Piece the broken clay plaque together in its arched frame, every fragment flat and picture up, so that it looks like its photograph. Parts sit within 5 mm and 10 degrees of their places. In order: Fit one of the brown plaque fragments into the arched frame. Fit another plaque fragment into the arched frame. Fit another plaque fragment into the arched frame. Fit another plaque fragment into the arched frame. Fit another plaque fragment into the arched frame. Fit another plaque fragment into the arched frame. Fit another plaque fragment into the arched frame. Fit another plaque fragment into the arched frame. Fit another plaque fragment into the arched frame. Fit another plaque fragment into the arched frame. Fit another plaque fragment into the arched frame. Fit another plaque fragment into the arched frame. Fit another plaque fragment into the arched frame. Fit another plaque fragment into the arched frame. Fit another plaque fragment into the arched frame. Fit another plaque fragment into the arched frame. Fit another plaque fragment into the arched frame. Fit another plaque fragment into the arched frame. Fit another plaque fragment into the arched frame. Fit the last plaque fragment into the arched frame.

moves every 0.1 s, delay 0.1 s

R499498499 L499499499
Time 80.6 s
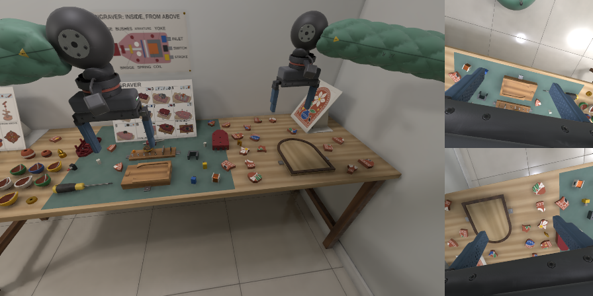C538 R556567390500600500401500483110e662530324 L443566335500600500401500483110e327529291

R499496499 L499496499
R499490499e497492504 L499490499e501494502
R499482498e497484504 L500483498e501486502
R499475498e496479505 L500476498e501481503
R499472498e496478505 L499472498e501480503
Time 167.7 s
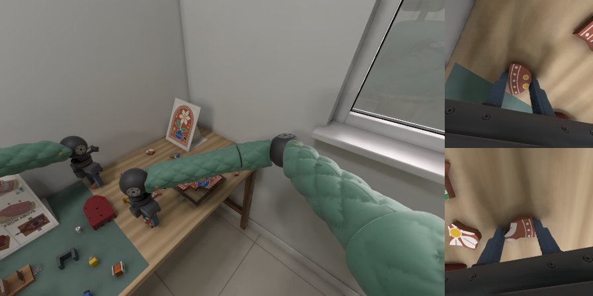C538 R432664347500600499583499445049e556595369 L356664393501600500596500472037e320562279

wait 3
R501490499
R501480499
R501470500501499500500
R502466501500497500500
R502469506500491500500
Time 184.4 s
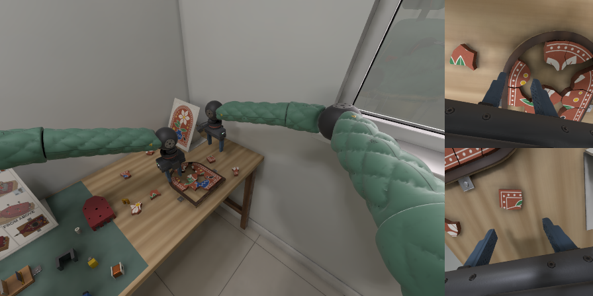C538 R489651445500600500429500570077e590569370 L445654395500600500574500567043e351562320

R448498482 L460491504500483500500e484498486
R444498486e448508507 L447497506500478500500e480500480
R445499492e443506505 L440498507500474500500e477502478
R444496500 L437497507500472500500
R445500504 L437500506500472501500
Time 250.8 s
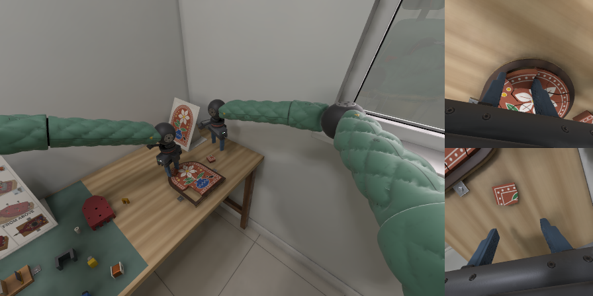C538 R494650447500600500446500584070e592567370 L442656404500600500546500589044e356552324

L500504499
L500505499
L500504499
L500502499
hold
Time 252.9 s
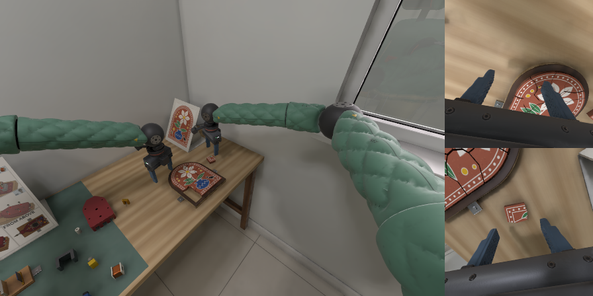C538 R486650438500600500446500584070e591567370 L432650392500600501554500584080e346547316

R496505496 L453497446500510500500e459500451
R500506498 L452500445499511500500e462501449
L454501446499510500500
L452496447499510500500
L452499446499510501500
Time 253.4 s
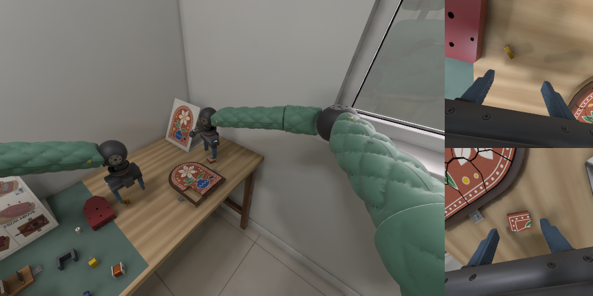C538 R485655437500600500446500584070e590570371 L407651365501600501568499573080e324548287

L452499448500511501500e472504436
L451499447500511500500e477504434
L451498448499510500500e478506428
L451498449499510501500e484510429
L450498449500510501500e489511426
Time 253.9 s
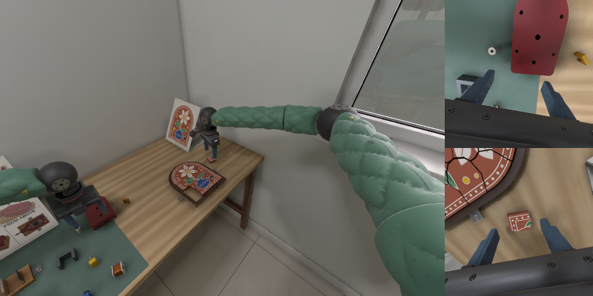C538 R485654438500600500446500584070e590570371 L382651338501600500580499559080e309550249

L449499449500510500500
L449499450499510500500
L450499452499510501500
L449499452500510501500
L449498453500510500500
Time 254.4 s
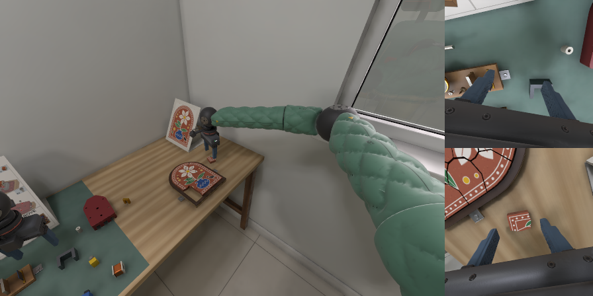C538 R485654438500600500446500584070e590570372 L355651313500600500590500543080e306558205

L447498453500510500500e517516436
L446499454500511501500
L445499454500511501500
L446499454499510501500e519507455
L445499455499510500500e519507460
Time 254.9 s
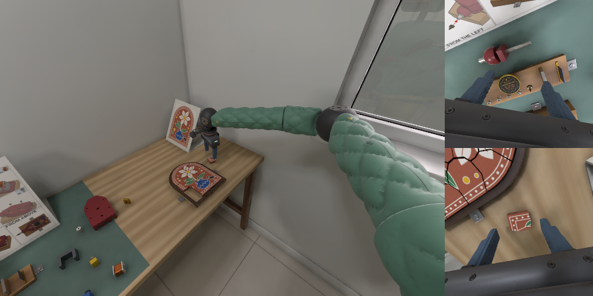C537 R485655439500600500446500584070e590571372 L327652289500600501597499526080e316566169

L444498456500510500500e519507464
L444498458500510501500e516503472
L445499458500510501500e513501479
L444498459500511501500e511500483
L442498458500511501500e509501487
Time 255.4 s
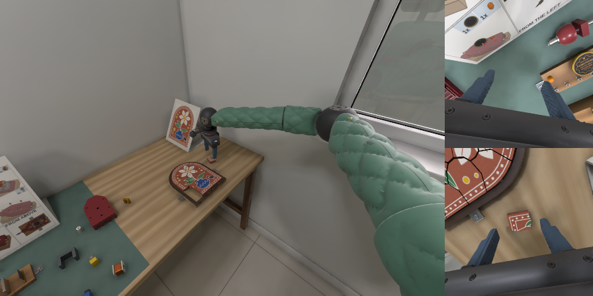C537 R485655439500600500446500584070e590571372 L297651267501600500600499508080e327569148

L442498459500510501500e505499493
L442499460500510501500e502499497
L442498461500510501500e500499500
L441498461500510500500e497499504
L441498462500510501500e494499508
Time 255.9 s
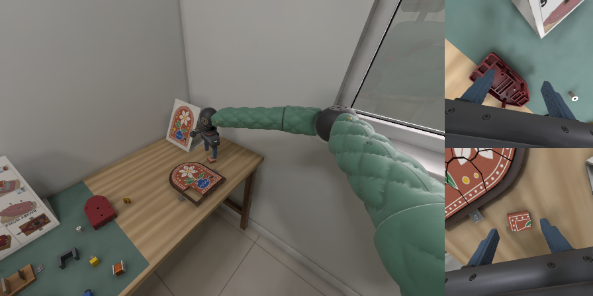C537 R485655439500600500446500584070e590571372 L266652246501600500599499489080e332570141

L442498463500510501500e491499512
L440497463500511501500e489500516
L440497463500511501500e487502520
L441498463499510501500e483500525
L442499464499509501500e480499530
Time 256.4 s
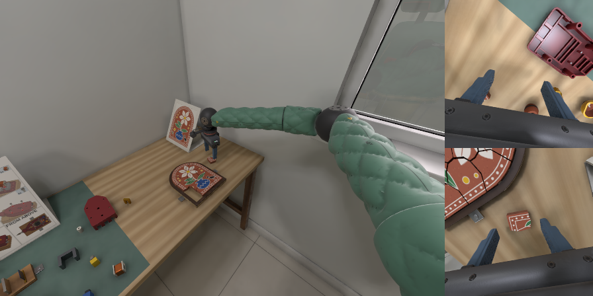C537 R485655439500600500446500584070e590571373 L231652224501600500595499468080e328570147

R501499499 L448499469500509501500e481500531
L461500477500507501500e483500529
L474505484499505502500e488501523
L487506493
L496505497
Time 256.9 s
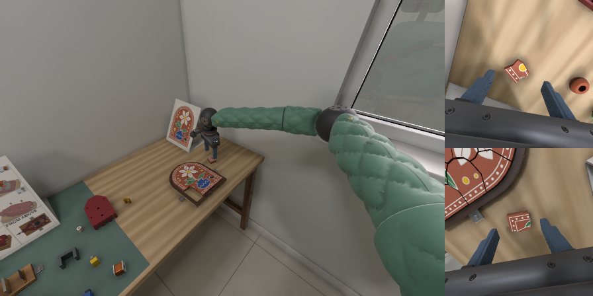C537 R486655439500600500446500584070e590571372 L213654213500600500591500458080e324570155

L500502500500500500500
hold
hold
hold
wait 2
L503498500
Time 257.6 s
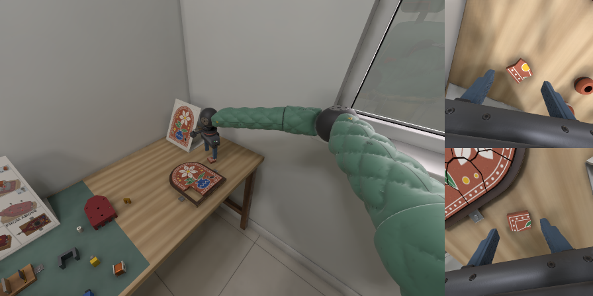C537 R486655439500600500446500584070e590571372 L213655213500600500591500458080e323570157

R502499500 L504498500
hold
R502498499
hold
hold
R501505499500500500487 L501503499500500500486
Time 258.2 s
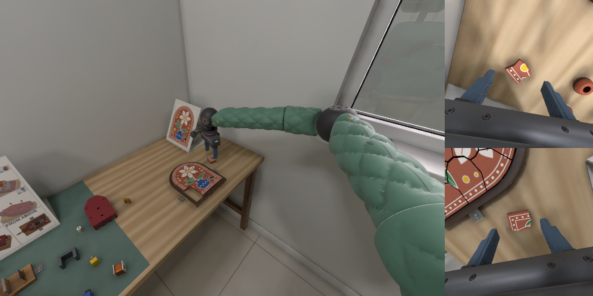C537 R486655439500600500446500584070e591571372 L213655213500600500591500458080e323570156

R500512499500499500500 L501509499
R500515499 L501512500500499500500
R500514500 L501512500
R501512500 L502511499
R501511499 L502509499e497506509
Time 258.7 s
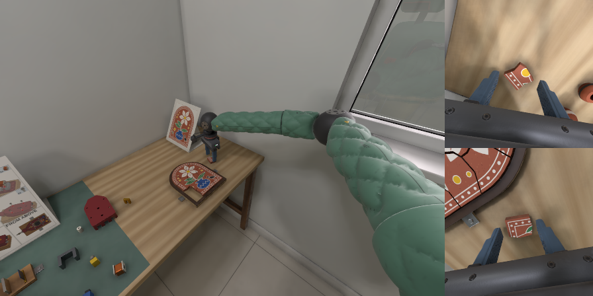C537 R486662439500600500445500583057e589574372 L213661213500600500591499459066e322570158

R501506499 L502505499
R501504499 L501503499
R501501499
hold
hold
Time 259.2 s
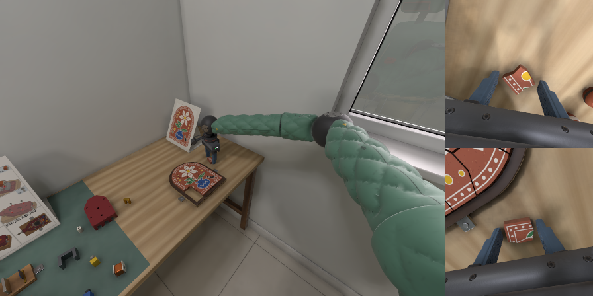C537 R486665439500600500445500583057e589576372 L213664213500600500591499459066e322572159

R501499499500500500460 L502498499501500501460
R500498499500500500460 L502498499501500501460
R500498499500500500460 L502498499500500500460
R501498499500500500460 L501498500500500500490
R501499499500500500490 L501498500500500500490
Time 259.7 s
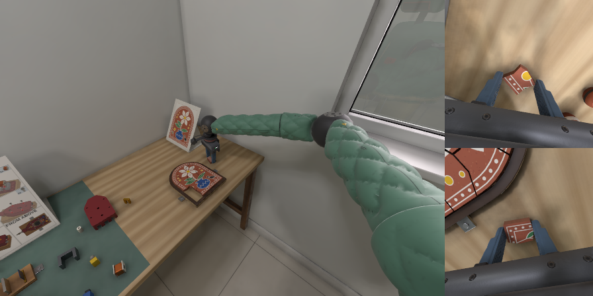C537 R485665439500600500445500583044e588576372 L213664213500600500591500459054e322572158

R501499499501500500490 L502498499500500500490
R501498499501500500490
hold
hold
L501498500
hold
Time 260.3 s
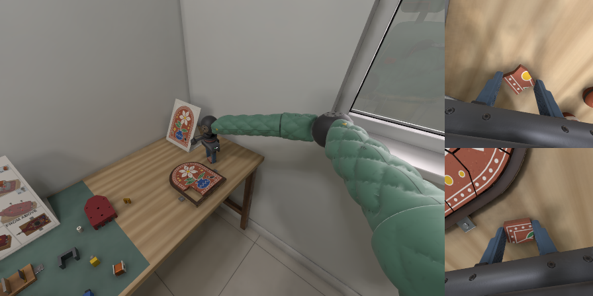C537 R486665439500600500445500583044e589576372 L213664213500600500591500459054e322572158

hold
hold
R501490500 L502490499
R501481499 L502480499
R501470497500499500500 L504470500
R500465493 L507466502500499500500e501496497
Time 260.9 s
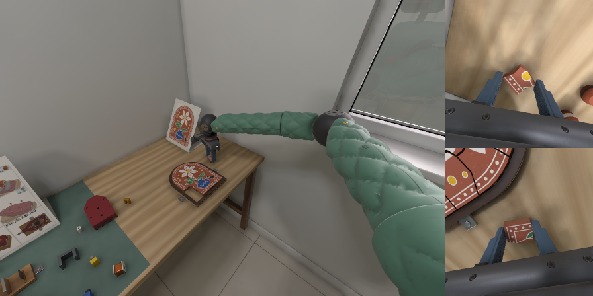C537 R485661439500600500445500583044e589574372 L213661213500600500591500459054e323571157

R497467482500497500500 L518470508e504498492
R494476467499495500500 L531478516500498500500e506498488
R490486451499493500500 L545488523500497500500e510497483
R488495441500491500500 L553495528500496499500e511501484
R487498434500490500500 L559498530500496499500e510500485
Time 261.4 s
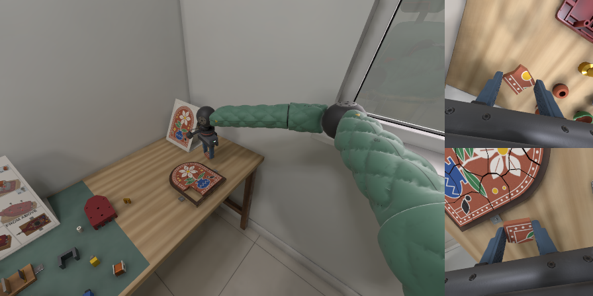C537 R483648426500600500439500579044e595567372 L225649220499600500592501461054e328569148

R487499433499490500500 L559499531501496499500e508499488
R487501433499490500500 L559500531501496499500e506500491
R486500433499489500500 L560498533501496499500e504501495
R487504438499490500500 L560498533500497499500e501500499
R490508448499492500500 L558499532500497499500e499499501
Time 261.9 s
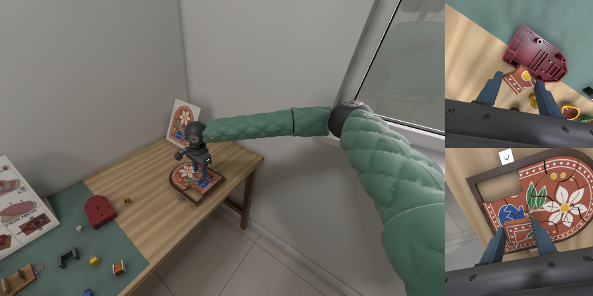C537 R475648392500600501426500567044e597567371 L255648236499600500595501468054e334568139

R493515463500495500500 L559500533500496499500e496500505
R496516480500497500500 L558498533500496499500e495499506
R499514492 L558498534500496500500e493500509
R501510497 L557499533501496500500e491502513
L556499534501496499500e487499518
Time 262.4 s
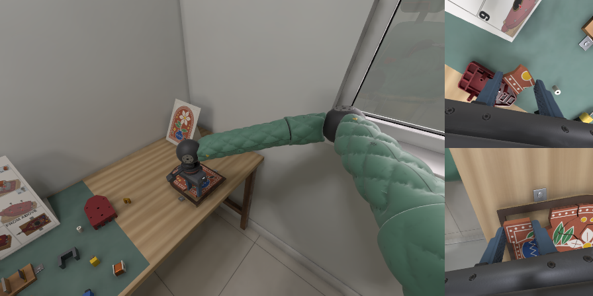C537 R471656376501600500420500560044e594571372 L285649254499600500597501475054e334568139

R501501499 L557498535500496499500e484499522
L557498536500497499500e481499528
L556498536500497500500e480499530
L555499536500496500500e478498535
L556498538501496500500e476496541
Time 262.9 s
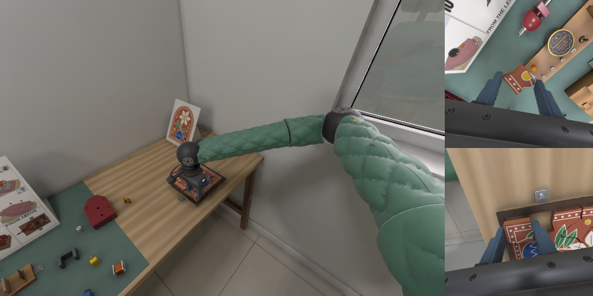C537 R471657376500600500420500560044e594572371 L313649272500600500598500481054e327568149

L554498537501496499500e475493548
L555498538500496499500e474494554
L554498539500496499500e474492561
L553498538501497500500e476489564
L553498538501497500500e477486568
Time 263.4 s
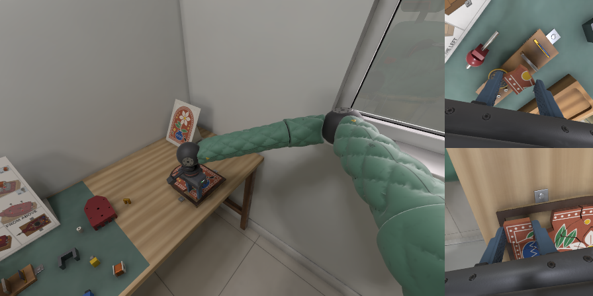C537 R471658376500600500420500560044e594572371 L341649292500600500599500489054e315566172

L553497540500496500500e480485576
L553499540500496499500
L552497542501496500500
R501498499 L553499540500496500500
L553498540500497500500
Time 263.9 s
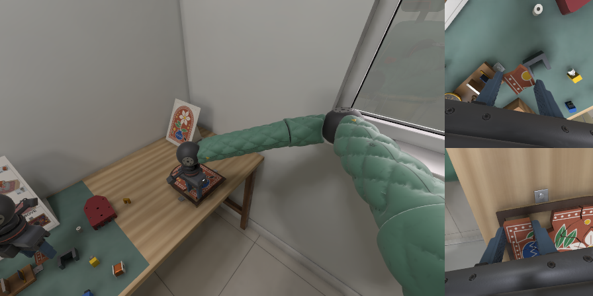C537 R471657375500600500420500560044e594572371 L368649313500600500600500496054e306558209

L553498541500497499500
L550497540501496499500e511489582
L546498536501496500500e515489577
L538498530501497500500
L526498519
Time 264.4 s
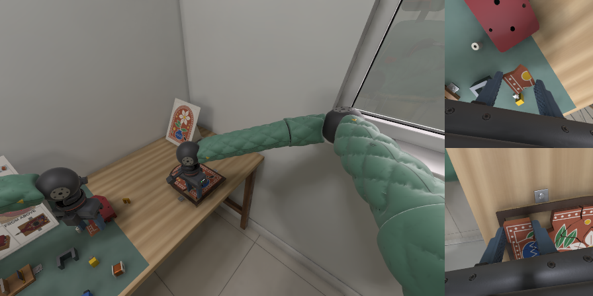C538 R471657375501600500420500560044e594571370 L394648333500600500600500502054e309551251

L515498510
hold
hold
hold
hold
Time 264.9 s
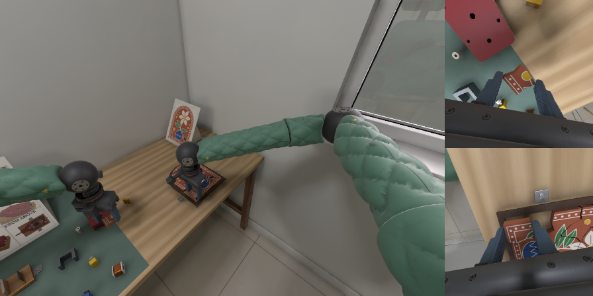C538 R471657374500600500420500560044e593572370 L401649339500600500600500504054e312550261

hold
hold
hold
L500499500
hold
hold
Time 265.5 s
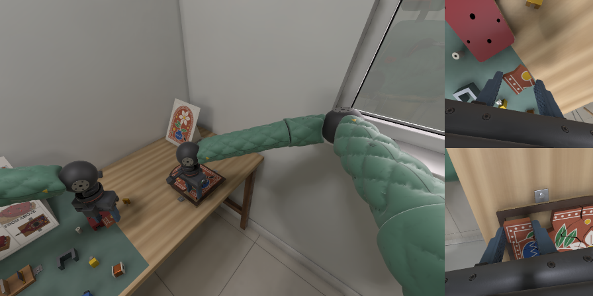C538 R471657374500600500420500560044e594572370 L401649339500600500600500504054e312550261

L501498499
hold
R501499499
R501500500
R501502500
R501503500
R501505499
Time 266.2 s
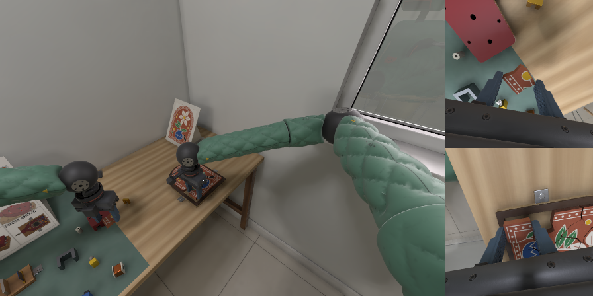C538 R471658375500600500420500560044e593572370 L401649339500600500600500503054e312550261

R501507499
R501508499
R502505499
hold
R501499499
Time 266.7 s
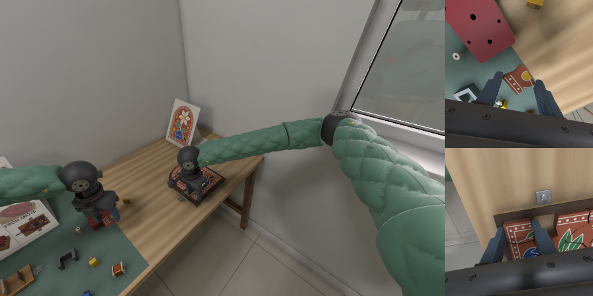C538 R471662375500600500420500560044e593574370 L401649339500600500600500503054e312550261

R501499499500500501510
R501499499500500501506
R501498500500500500500
hold
hold
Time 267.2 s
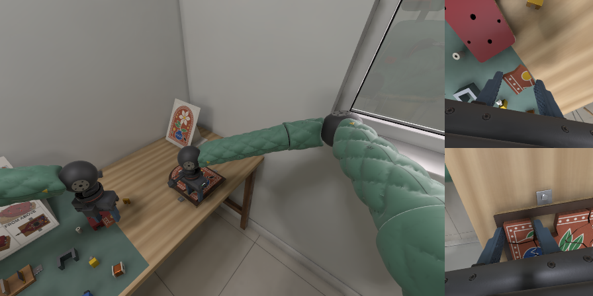C538 R471662375500600500420500560050e593574370 L401649339500600500600500503054e312550261

R501499499
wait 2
R501491499
R501482499
R501469499
R501460498500500500520e501481502
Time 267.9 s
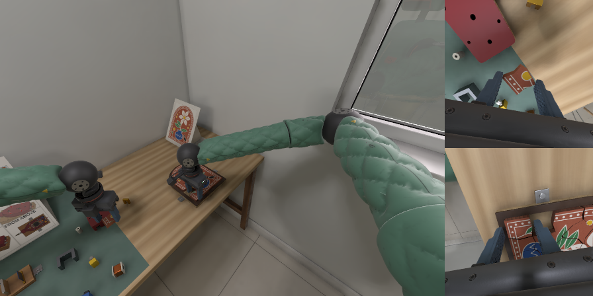C538 R471657375500600500420500560050e594573370 L401649339500600500600500503054e312550261

R503454493e502475502 L504498501
R506454484 L509498505
R511462469 L521498513
R514471457 L533498521e519495548
R518484448 L544499527
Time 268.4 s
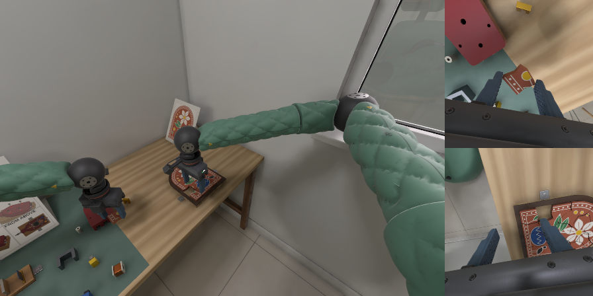C538 R474636366500600501420500560070e598561370 L407648343500600500600500504054e314550266

R520493443 L550498531
R521499439 L552498533e537501564
R520499441e504504498 L551498533e537500559
R518499444e502504499 L553498534e541503558
R514498455e501505499 L552498533e541504552
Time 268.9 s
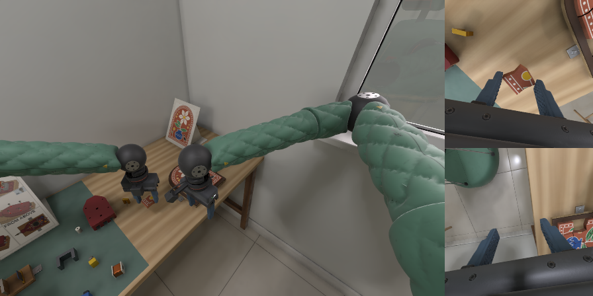C538 R483633336500600501420500560070e603560368 L432648360500600500600500503054e329548296

R510500468e501506500 L553499534500500500500e544505552
R505500484 L551499532e545506547
R502499493 L547502530e543509541
L541506526e540510535
L528511517
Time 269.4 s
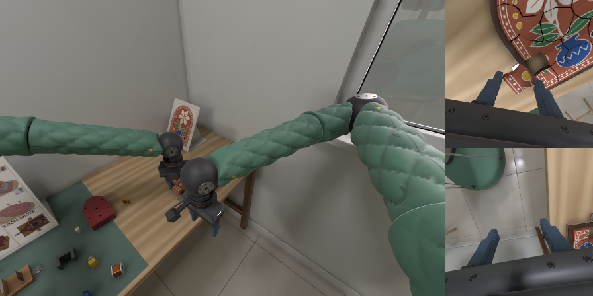C538 R487633325500600500420500560070e602560368 L457649377500600499600500504054e350549321

L516513509
R500500498 L506514503
L501509501
L500505499
hold
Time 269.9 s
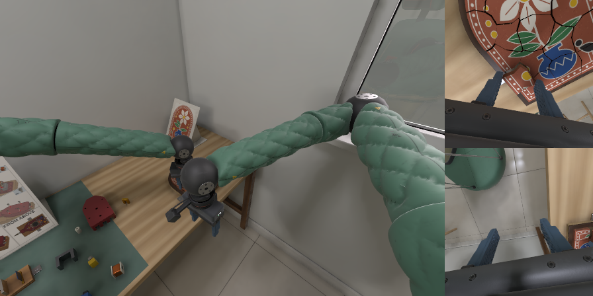C538 R487633325500600500420500560070e602561368 L463656381500600500600500504054e359553328

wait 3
L500498499
R499499499
L499498499
hold
hold
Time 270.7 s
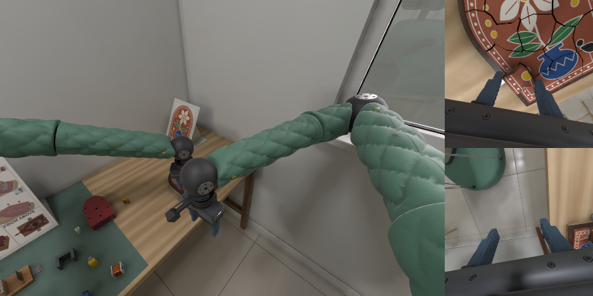C538 R487633325500600500420500560070e602561368 L463656381500600500600500504054e359554328

hold
L501502499
L501505499
L500507499
L500506499
L500504499
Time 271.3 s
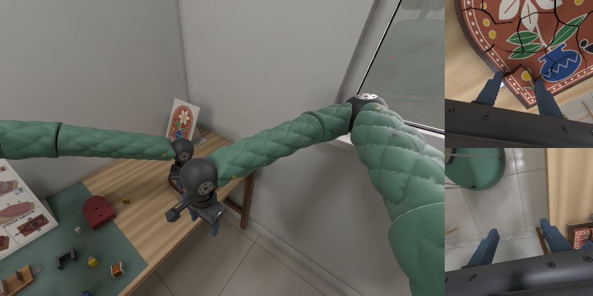C538 R487633325500600500420500560070e602561368 L463659381500600500600500504054e359555328

L500501499
hold
L500499499500500500510
L500499499500500500505
hold
hold
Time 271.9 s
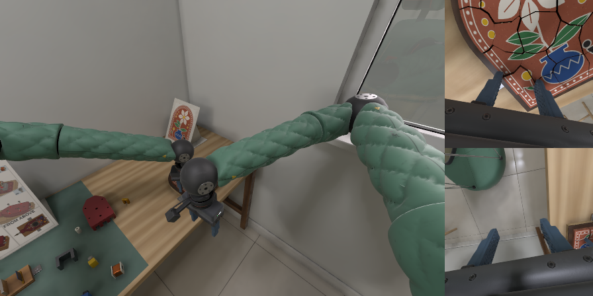C538 R487633325500600500420500560070e602561368 L463660381500600500600500504059e359556328

hold
hold
L500492499
L500483499
L501471499e500486500
L501462499500500500511
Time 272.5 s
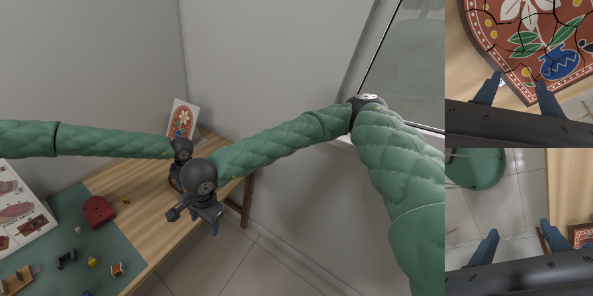C538 R487633325500600500420500560070e602561368 L463655381500600500600500504059e358555327

L501453501
L500451504
L501449514
L501451526e510479505
L502458541e518484511
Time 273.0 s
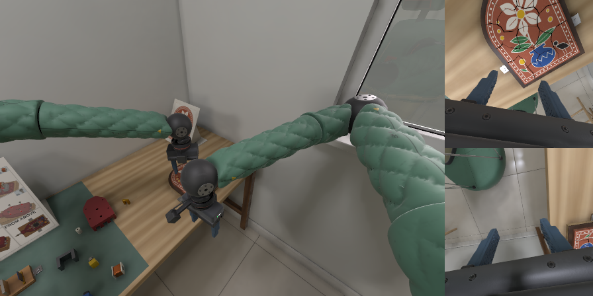C538 R487634325500600500420500560070e602561368 L463632385500600500600500504070e357544326

L502465551e523490515
L503478550
L502489544
R500499498 L501497529
L500498515
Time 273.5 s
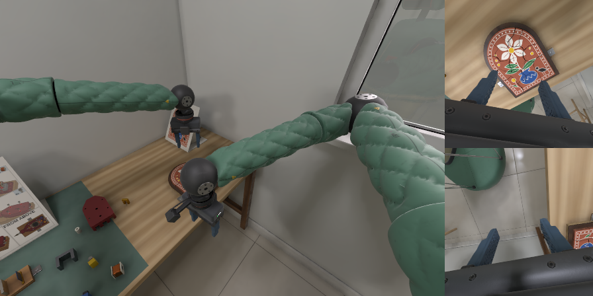C538 R486633325500600500420500560070e602561368 L464619409500600499600500504070e366537331

L500498504
hold
L500499499
hold
hold
